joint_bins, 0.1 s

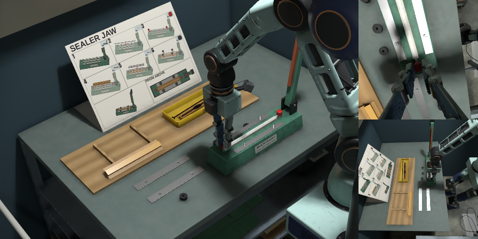R joints -28 21 -21 120 11 41 90, 431 69 90, 0 0 -100, -100 -1 0, 17. Torso joints 373. Base. Camera -523 875 1151, 65 -45 -61, -61 -79 -8

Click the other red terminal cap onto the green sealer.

128 128 128 128 128 128 128 59 128 128 128 128
